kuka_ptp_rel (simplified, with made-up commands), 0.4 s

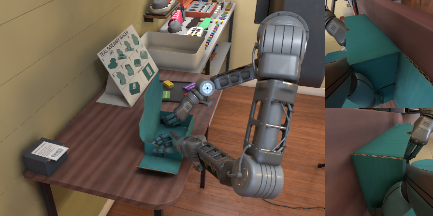R joints -10 27 -31 101 37 -25 -94, 446 -112 865, 78 -5 -62, -4 99 -12, 11, tips 15 28 124, 21 55 126, 4 52 126, -13 51 121. L joints -2 38 -55 102 -58 -21 12, 427 105 876, 88 15 -45, -14 99 5, 0, tips 11 -40 124, 19 -52 125, 4 -53 124, -13 -52 122. Torso joints 610. Base. Camera 71 1099 1741, 26 -80 -54, -95 -30 -2

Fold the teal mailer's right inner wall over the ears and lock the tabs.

R: PTP_REL {A1 0.38, A2 0.17, A3 -0.14, A4 0.00, A5 0.16, A6 -0.48, A7 0.49}
R: GRIP(0.0)
R: SET_thumb({thumb_x 2.6, thumb_y 28.9, thumb_z -10.9})
R: SET_index({index_x -1.9, index_y -13.2, index_z -7.2})
R: SET_middle({middle_x 0.4, middle_y -7.7, middle_z -4.5})
R: SET_ring({ring_x 0.0, ring_y -2.9, ring_z 0.0})
L: PTP_REL {A1 0.01, A2 -0.10, A3 0.05, A4 -0.15, A5 -0.14, A6 0.08, A7 0.09}
